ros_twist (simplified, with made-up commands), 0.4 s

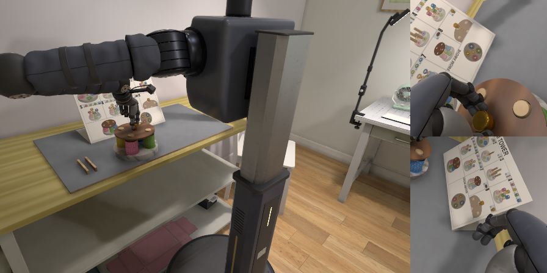R 495 -198 248, 0 0 -100, 52 86 0, 54, tips 15 12 125, 24 81 125, 7 82 126, -10 40 66, -22 40 59. L 382 189 132, 0 -1 -100, -82 57 0, 24, tips 15 -27 125, 24 -66 126, 7 -67 125, -10 -40 66, -22 -40 59. Base. Camera -491 569 550, 67 -59 -45, -64 -77 4

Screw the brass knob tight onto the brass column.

right_twist: {linear: {x: 0.000, y: 0.000, z: 0.000}, angular: {x: 0.00, y: 0.00, z: 0.00}}
right_gripper: {position: 0.054}
right_thumb: {thumb_x: 0.000, thumb_y: 0.000, thumb_z: 0.000}
right_index: {index_x: 0.000, index_y: 0.000, index_z: 0.000}
right_middle: {middle_x: 0.000, middle_y: 0.000, middle_z: 0.000}
right_ring: {ring_x: 0.000, ring_y: 0.000, ring_z: 0.000}
right_little: {little_x: 0.000, little_y: 0.000, little_z: 0.000}
left_twist: {linear: {x: 0.001, y: -0.001, z: -0.001}, angular: {x: 0.01, y: 0.00, z: -0.80}}
left_gripper: {position: 0.008}
left_thumb: {thumb_x: 0.000, thumb_y: -0.014, thumb_z: -0.005}
left_index: {index_x: -0.002, index_y: 0.001, index_z: -0.002}
left_middle: {middle_x: -0.001, middle_y: 0.010, middle_z: -0.002}
left_ring: {ring_x: 0.000, ring_y: 0.000, ring_z: -0.008}
left_little: {little_x: 0.003, little_y: 0.000, little_z: -0.009}
cmd_vel: {linear: {x: 0.000, y: 0.000}, angular: {z: 0.000}}
